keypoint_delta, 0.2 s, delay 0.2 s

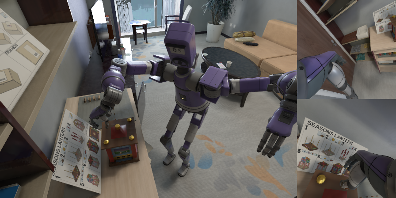R -273 630 556, 4 100 0, -99 4 12, 39, tips 15 20 124, 24 74 125, 7 74 125, -10 40 66. L 426 525 371, 0 100 0, 66 0 75, 96, tips 15 12 123, 21 -106 124, 4 -106 125, -13 -107 122. Base. Camera 893, -3 63 77, 100 4 0

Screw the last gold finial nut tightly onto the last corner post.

R483515537505499524497500485t500500500i500500500m500500500r500500499 L500500500 B500500500
